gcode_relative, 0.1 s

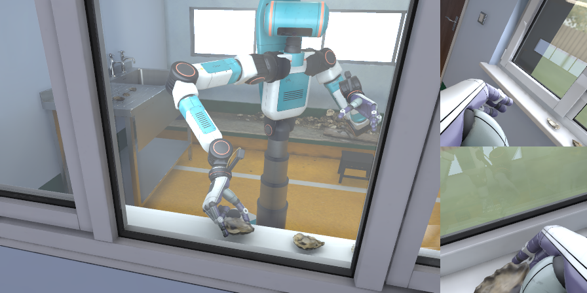R 529 -611 965, 72 20 -66, 23 -97 -5, 38, tips 15 5 122, 15 83 123, 7 32 70, -8 29 65, -17 31 56. L 434 -41 1129, 28 -87 -40, -95 -31 -1, 93, tips 15 10 122, 21 -103 119, 4 -105 123, -13 -106 119, -28 -101 98. Camera 1104 -1011 1503, -78 48 -41, 52 85 1

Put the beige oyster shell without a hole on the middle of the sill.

T1 G91 G1 X1.3 Y0.7 Z-0.2 A0.0 B0.0 C0.1 S22.5
T2 G91 G1 X0.2 Y0.6 Z0.2
